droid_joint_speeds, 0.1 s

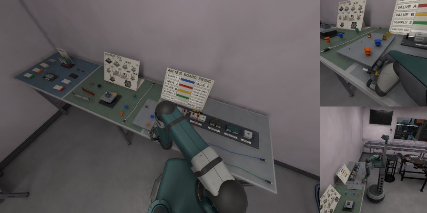R joints -49 80 111 -63 59, 352 389 857, -10 66 -74, 99 10 -5, 0, tips 18 37 105, 19 58 106, 6 45 63. Torso joints 858. Base. Head 18 55. Camera 8 195 1800, 55 18 -82, 31 -95 0

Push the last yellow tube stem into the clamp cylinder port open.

[0.00, -0.28, 0.25, 0.03, -0.08, 1.00, 0.000, 0.000, 0.000, 0.000, 0.000, 0.000, 0.000, 0.000, 0.000, 0.001, 0.000, 0.000, 0.00, 0.00, 0.00]
